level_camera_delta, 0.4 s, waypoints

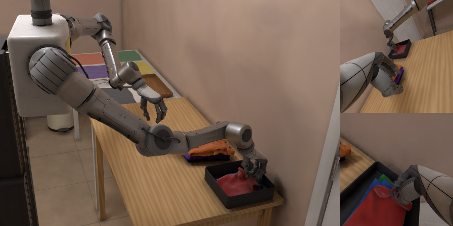R 352 908 1299, -10 99 -5, 93 11 35, 3, tips 17 43 133, 24 62 135, 6 63 135, -11 62 131. L -45 785 1531, 12 99 -7, -87 14 47, 35, tips 14 -25 134, 25 -76 135, 6 -76 135, -11 -77 131. Base. Camera 1747, 2 44 90, 100 -4 0

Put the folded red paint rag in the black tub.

R503497504511500471512t498492502i500504500m500504501r500505500 L499499500500500500501t500500500i500500500m500500500r500500500 B501500500
